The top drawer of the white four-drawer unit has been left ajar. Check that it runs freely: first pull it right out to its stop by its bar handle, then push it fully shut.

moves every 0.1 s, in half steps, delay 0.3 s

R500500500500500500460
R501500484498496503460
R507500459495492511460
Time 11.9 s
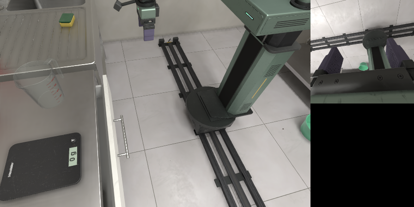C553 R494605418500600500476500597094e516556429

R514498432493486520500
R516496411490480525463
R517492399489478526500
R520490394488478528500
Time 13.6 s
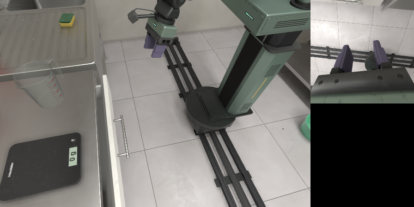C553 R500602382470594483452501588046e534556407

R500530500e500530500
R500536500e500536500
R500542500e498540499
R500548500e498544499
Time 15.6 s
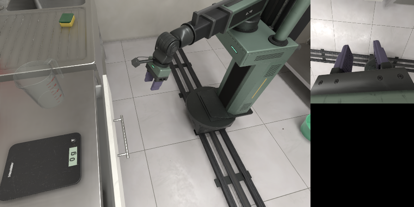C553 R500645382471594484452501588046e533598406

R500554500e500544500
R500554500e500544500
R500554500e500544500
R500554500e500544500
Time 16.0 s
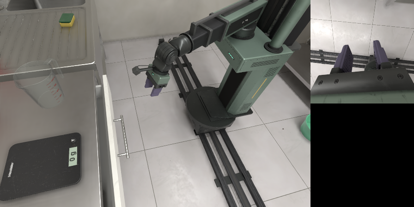C553 R500655382472594484452501588046e533608406

R500554500e500544500
R500554500e500544500
R500556500e498544499
R500554500e500544500
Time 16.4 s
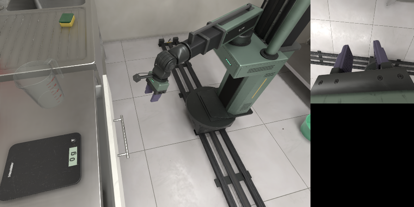C553 R500665382471594484452501588046e533618406

R500554500e500544500
R500554500e500544500
R500554500e500544500
R500556500e500544500
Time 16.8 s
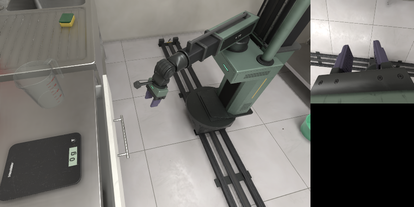C553 R500675382471594484452501588046e533628406

R500554500e500544500
R500554500e500544500
R500554500e500544500
R500552500e500544500
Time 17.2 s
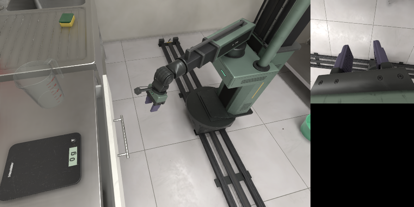C553 R500684382471594484452501588046e533638406

R500548500e502544501
R500540500e503542502
R500530500e503532502
R500520500e502520501
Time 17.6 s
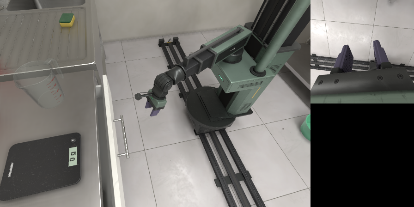C553 R500695382471594483452501588046e533648406

R500512500e500512500
hold
hold
R495498497505494506500
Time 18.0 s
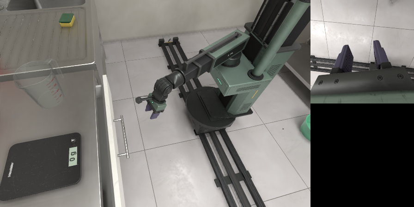C553 R500701382470594483452501588046e534655407

R489496492511488512500
R484492489515484520500
R481488485517480524500
R479486481517478524500
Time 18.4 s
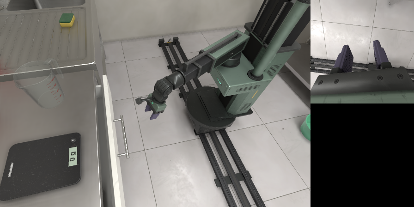C553 R499701382468593485449497586046e534656406

R479486478520478524500
R480482476519478525500
R480480476517480524500
R482478473519480525500
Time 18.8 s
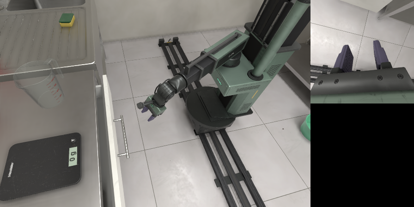C553 R495699378454588490439477576046e536656401

R483478471519478525500
R483476469517478524500
R484474467517480524500
R485472465519480525500
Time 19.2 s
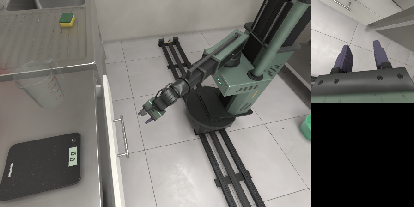C553 R491695372439579494434454560046e537656394

R486470464519478525500
R488470462519478525500
R490470459517478524500
R492468455517480524500
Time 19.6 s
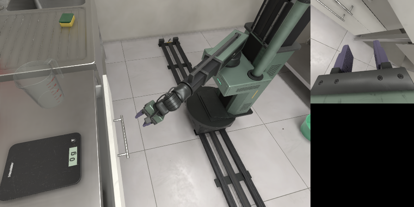C553 R487689365427568494436435542046e539656388

R492468455519480525500
R496468453519478525500
R497468452517478524500
R498468450517478524500
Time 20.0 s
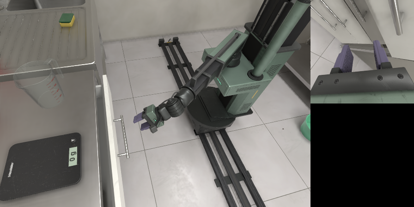C553 R485682356417554490445419521046e541656381

R501468450517478524500
R503472458515484520500
R502480470510488514500
R501490484504492508500
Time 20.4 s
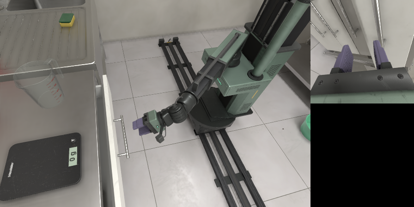C553 R485676345410541482459409501046e543656374

hold
hold
hold
R473500493
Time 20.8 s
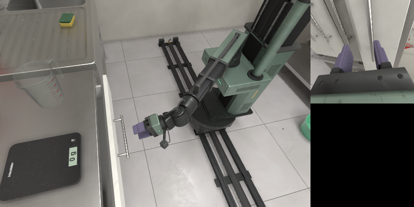C553 R485672339409534477467406491046e544656371

R448500488
R439500486
R446498487499500502482
R461498490
R476500496
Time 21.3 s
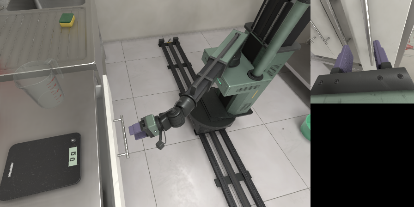C553 R479672338409534477467406492046e539656369

R488500499
hold
hold
R501500498500500500472
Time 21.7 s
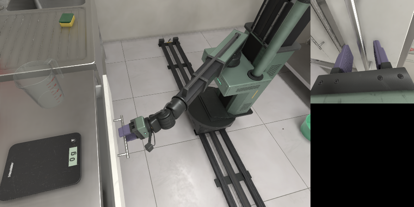C553 R470672336408533477468406492043e531656366

hold
hold
hold
hold
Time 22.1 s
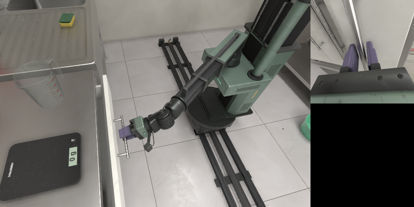C553 R470672336408533477468406492014e530656366

hold
R519500504
R542500510499500502500
R571498518
R592498523
R604498526500500500500
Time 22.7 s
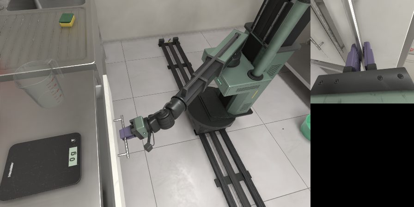C553 R471672336408533477468406492012e531656367

R604498526
R600500524
R600500524
R600500524
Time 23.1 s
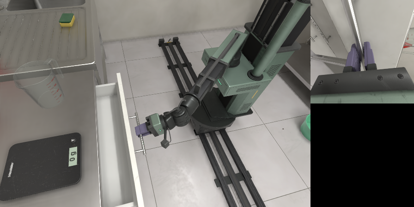C553 R489672340408532477469405492012e548656372

R602500525
R600500524
R600500524
R600500524
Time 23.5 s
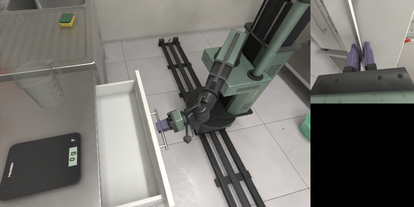C553 R510672346408532478469405492012e567656379

R600500524
R599500523
R599500523
R590500522
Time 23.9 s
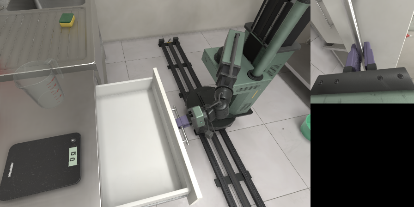C553 R532672351408532479469405492012e586656385

R578500518
R563500515
R552500512
R539500508
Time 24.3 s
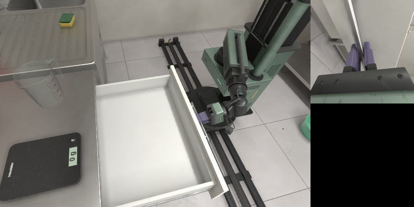C553 R553672356408533479468405492012e603656391

R530500506
R522500503
R518500503
hold
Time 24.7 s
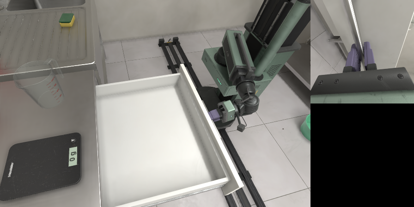C553 R565672359408533479468405492012e612656394

hold
R492500497
R465500490
R426500480
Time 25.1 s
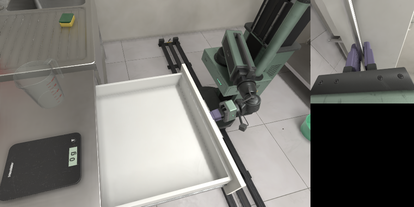C553 R566672359408532479468405492012e613656395

R399500473
R391500470
R393500471
R393500471
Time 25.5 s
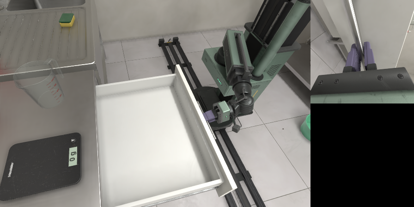C553 R555672357408533478468406492012e607656393

R393500471
R393500471
R393500471
R390500472
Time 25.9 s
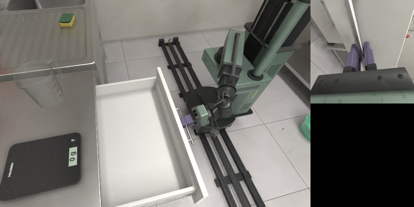C553 R531672351408533477468406492012e587656386

R390500472
R390500472
R390500472
R390500472
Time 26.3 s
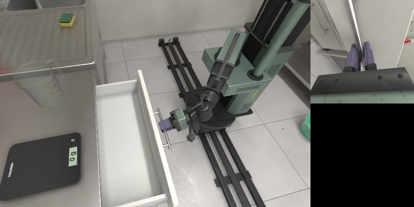C553 R508672345409533476468406492012e567656380

R390500472
R390498472
R393498471
R401500474
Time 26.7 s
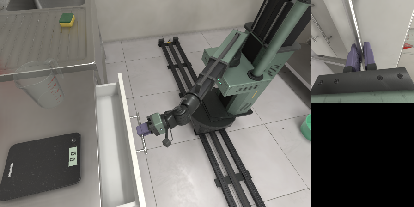C553 R484672339409533476468406492012e546656372

R413500478
R429498482
R444498485
R461498490
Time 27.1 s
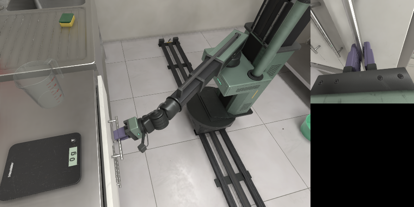C553 R462672334409533476468406492012e525656365

R471498492
R483500496
R485498494
R485498494
